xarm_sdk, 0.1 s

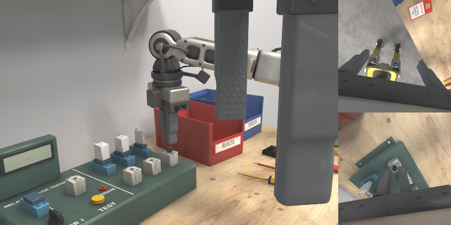R 346 -644 132, 0 0 -100, -41 91 0, 18. L 340 -29 348, 0 0 -100, 0 -100 0, 110. Camera 402 164 412, -7 -96 -26, -100 8 -3
right.set_servo_cartesian([346.2, -644.0, 132.3, -180.0, -0.3, -156.1])
right.set_gripper_position(137)
left.set_servo_cartesian([340.2, -29.3, 347.5, 180.0, 0.0, 0.0])
left.set_gripper_position(850)

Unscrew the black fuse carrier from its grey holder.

right.set_servo_cartesian([346.5, -643.5, 118.2, -180.0, -0.1, -156.0])
left.set_servo_cartesian([340.4, -29.4, 347.5, 180.0, 0.0, 0.0])
